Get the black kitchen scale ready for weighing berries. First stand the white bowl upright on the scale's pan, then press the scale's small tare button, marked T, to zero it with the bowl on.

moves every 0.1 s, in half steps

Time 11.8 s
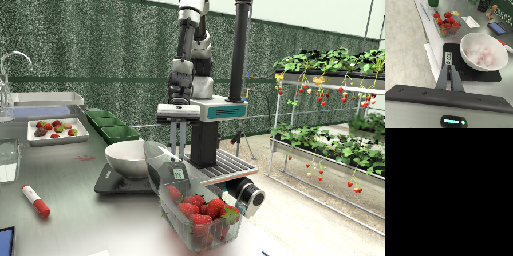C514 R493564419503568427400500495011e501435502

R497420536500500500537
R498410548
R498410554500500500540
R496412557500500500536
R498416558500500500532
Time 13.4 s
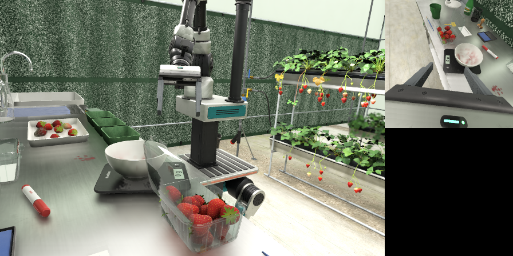C514 R492536436503568427400500496101e503415536

done
